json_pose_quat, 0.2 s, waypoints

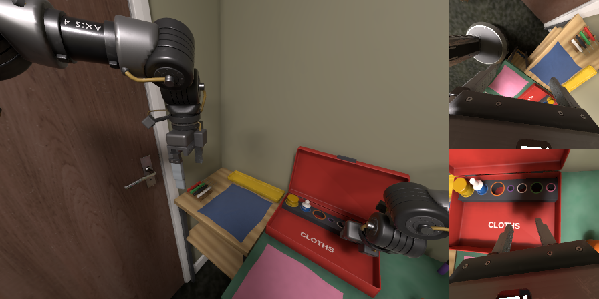R 574 -307 114, 56 -11 -82, -20 -98 -1, 47. L 484 191 363, 0 0 -100, 100 0 0, 110. Base. Camera 140 20 612, 87 20 -45, 22 -98 0
{"right": {"position": [0.574, -0.307, 0.114], "rotation": [0.028, 0.949, -0.098, 0.300], "gripper": 0.047}, "left": {"position": [0.484, 0.191, 0.363], "rotation": [0.000, -0.706, -0.708, 0.002], "gripper": 0.110}, "base": [0.000, 0.000, 0.000]}

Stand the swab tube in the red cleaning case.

{"right": {"position": [0.536, -0.343, 0.115], "rotation": [0.022, 0.951, -0.075, 0.298]}}
